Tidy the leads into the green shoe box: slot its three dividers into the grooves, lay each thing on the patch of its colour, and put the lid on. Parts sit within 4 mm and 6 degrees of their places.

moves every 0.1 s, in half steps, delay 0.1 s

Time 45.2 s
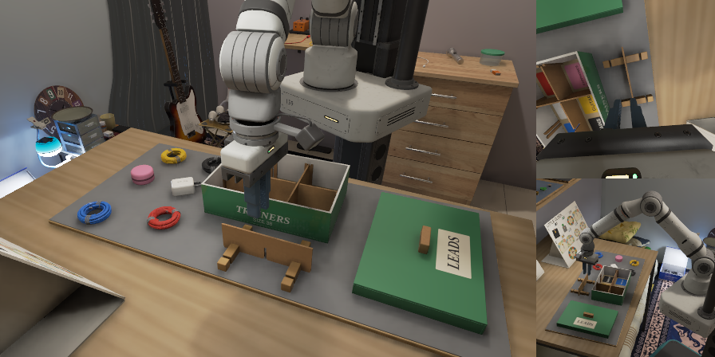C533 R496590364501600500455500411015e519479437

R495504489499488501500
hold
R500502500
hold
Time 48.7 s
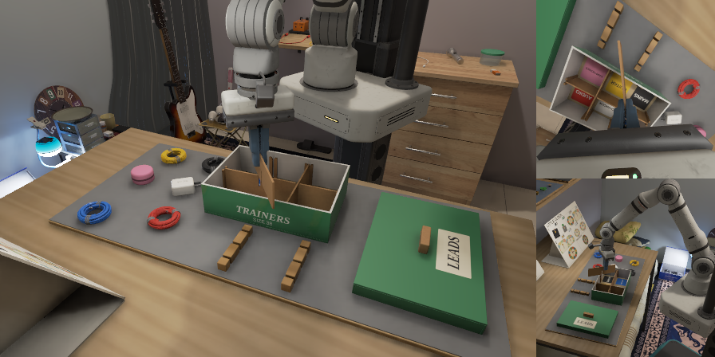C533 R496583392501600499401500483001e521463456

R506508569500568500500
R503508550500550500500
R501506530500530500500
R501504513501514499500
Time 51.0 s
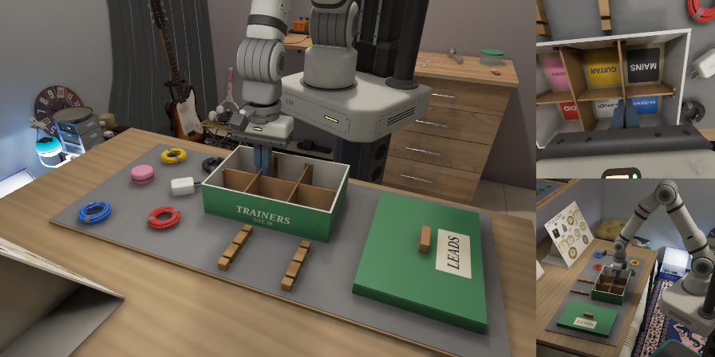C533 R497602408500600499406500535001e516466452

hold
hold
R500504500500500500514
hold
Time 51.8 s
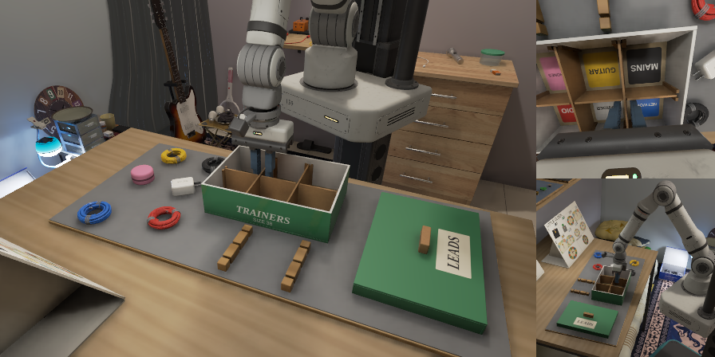C533 R497603408500600499406500535015e516467452

hold
hold
R500476500
R499448501500502500500
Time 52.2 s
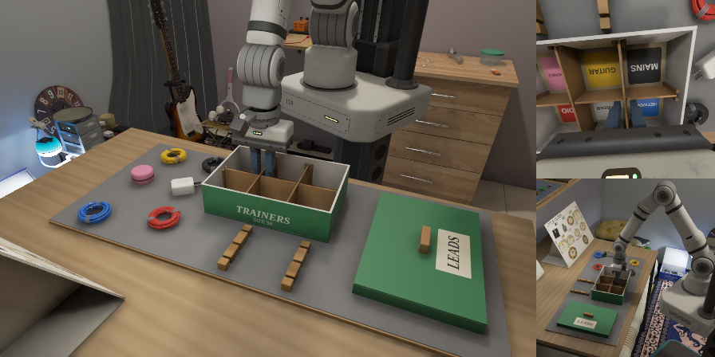C533 R497603408500600499406500535015e516467452

R490418510500504500500
R476412524500510500515
R445442550500520500500
R420484575501530499500
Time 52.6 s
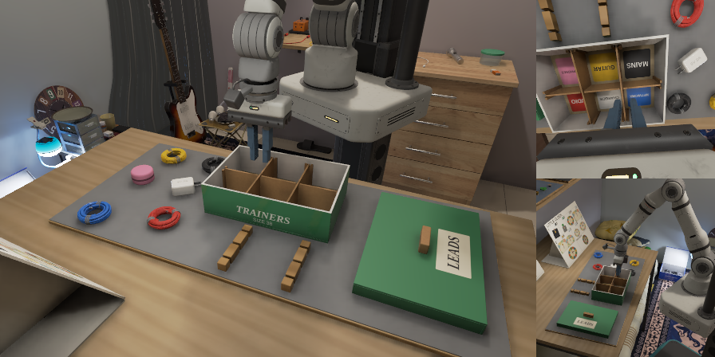C533 R495589410500600499408500538015e520459462

R404514587503536500500
R404520587503536500500
R414520583501534501500
R424516571500528500500
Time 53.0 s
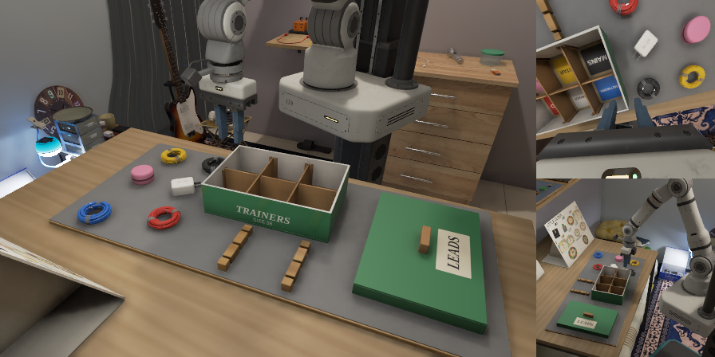C533 R477588425500600500418500558030e512457470

R443514553500522500500
R463510533501514501500
R483506517
R494504506
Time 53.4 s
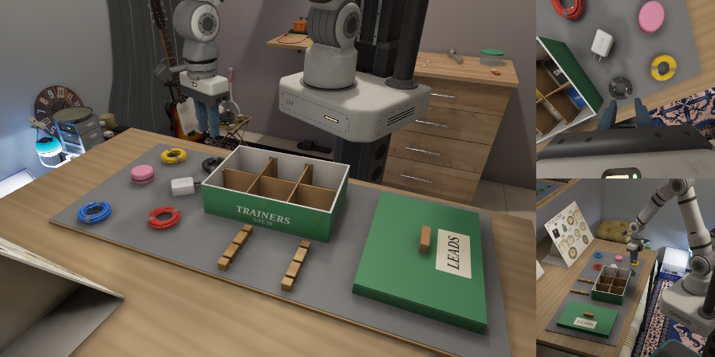C533 R465590437500600500429501570030e505458474

hold
hold
R500502500
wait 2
R500522500500502500500
R499544499
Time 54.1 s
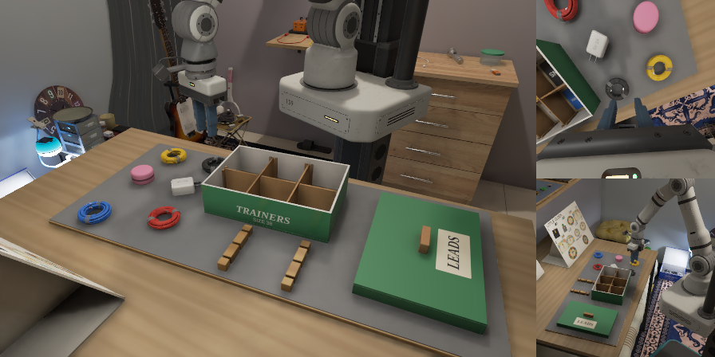C533 R464590438500600500429500570030e505459475

R499564499500504500500
R499568499499504499500
R500560500
R499548499
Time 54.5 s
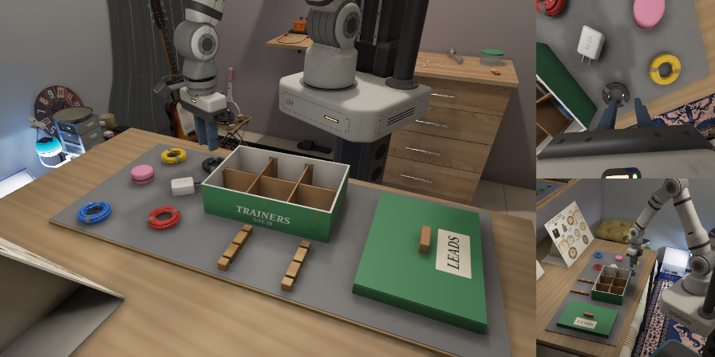C533 R464601437500600500431500572030e499464469

R499538499
R500532500
R501520501
hold
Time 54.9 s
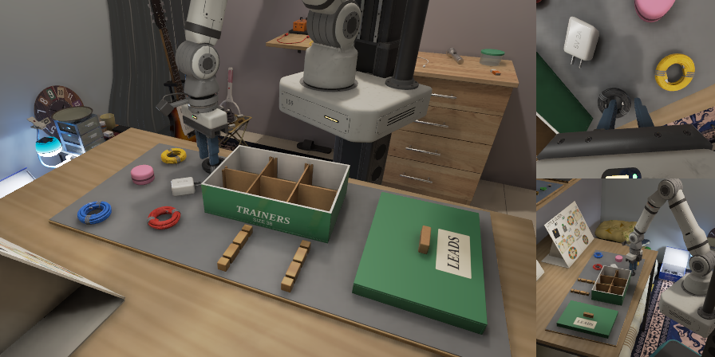C533 R464609437501600500431501572030e494469465

hold
R500502500500500500484
hold
hold
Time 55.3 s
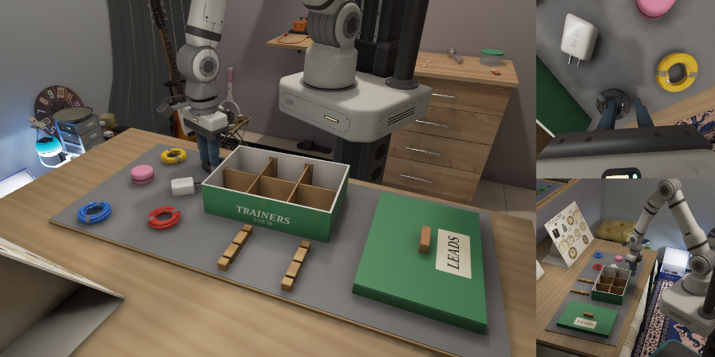C533 R464610437500600500431501572029e493469465

hold
hold
hold
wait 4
R500474500
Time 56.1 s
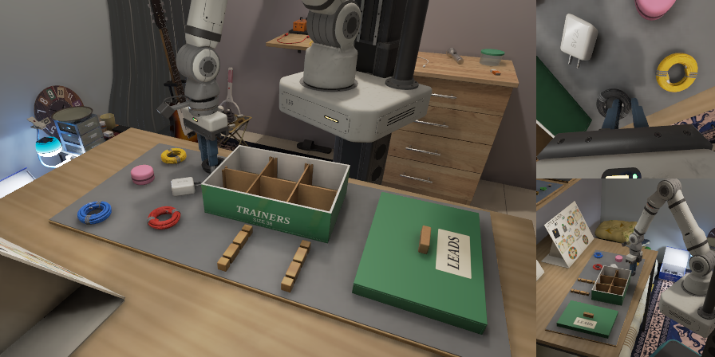C533 R464610437500600500431500572020e493469465

R500442500
R500402497501498501500
R504388490501490501500
R512408458503464503500
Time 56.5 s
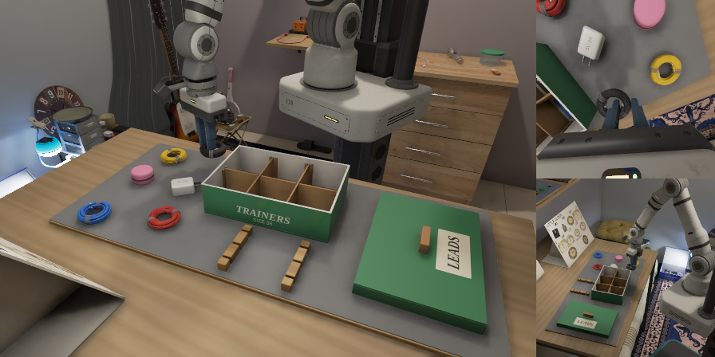C533 R464596437500600500430500572020e500463470

R524446427504436504500
R530484404506418509500
R531502400503414509500
R533510399501414510500
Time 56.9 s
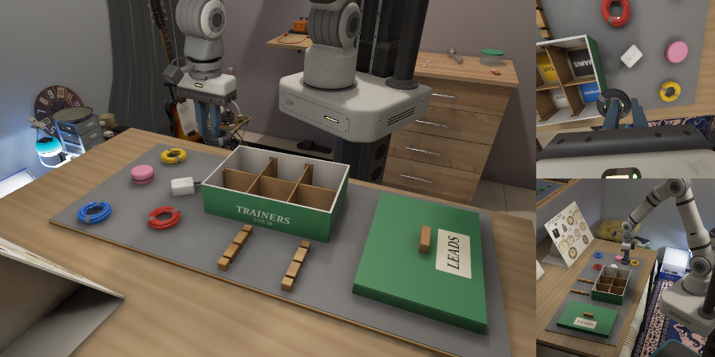C533 R470586420494600502404494527020e510459467

R530512399500414508500
R528512406500420508500
R525510417498430507500
R519508440497450506500
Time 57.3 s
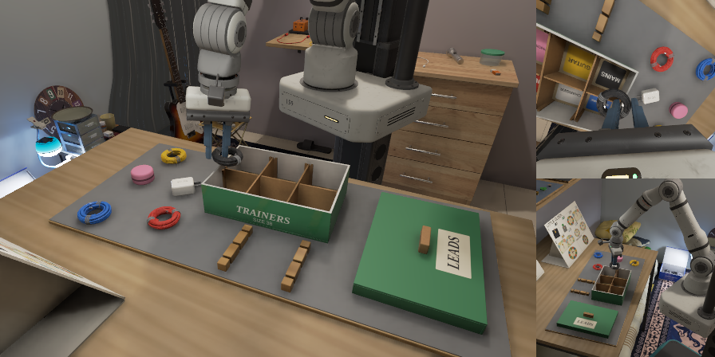C533 R475588403488599498403488478020e513463460

R512506461497468503500
R506504483497484500500
hold
hold
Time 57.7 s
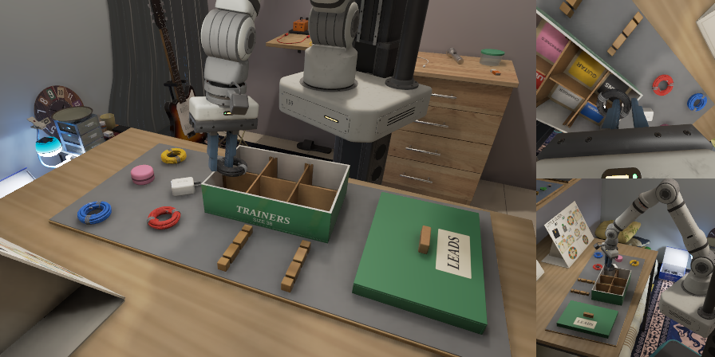C533 R477589396488599494410486458020e514465456

hold
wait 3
R500520500499502501508
R500540500
R500562500
